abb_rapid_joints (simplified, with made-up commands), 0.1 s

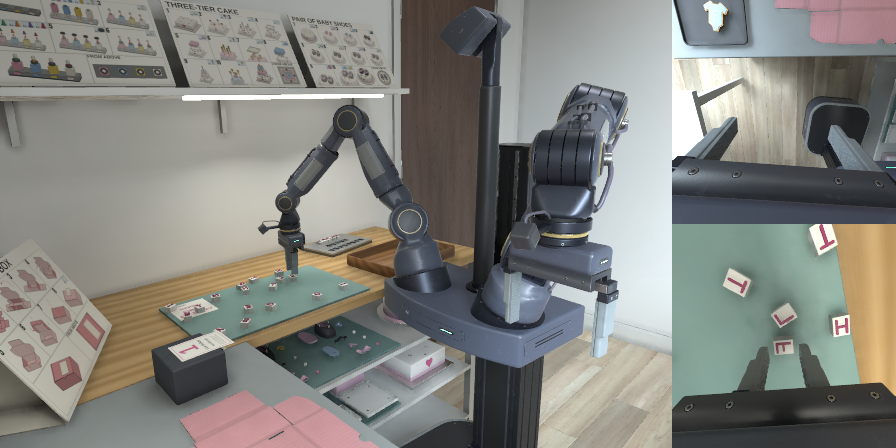R joints 35 16 -16 108 -13 42 -33, 289 -502 850, 0 0 -100, -15 -99 0, 36. L joints 21 14 -3 76 -18 82 -23, 422 463 1051, 0 0 -100, 0 -100 0, 110. Torso joints 468. Base. Camera 966 772 1339, -54 -81 -23, -82 56 -4
T_ROB_R: MoveAbsJ [35.2,15.6,-16.3,108.4,-12.9,41.5,-33.4], v10, fine, tool0;
T_ROB_R: g_MoveTo 35.9;
T_ROB_L: MoveAbsJ [21.3,14.0,-3.1,75.7,-17.5,82.3,-23.2], v10, fine, tool0;
T_ROB_L: g_MoveTo 110.0;
Set_torso [468.2];
Set_base [0.0,0.0,0.0];

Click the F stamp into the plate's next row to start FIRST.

T_ROB_R: MoveAbsJ [35.5,16.3,-16.3,108.5,-12.7,40.8,-33.6], v30, fine, tool0;
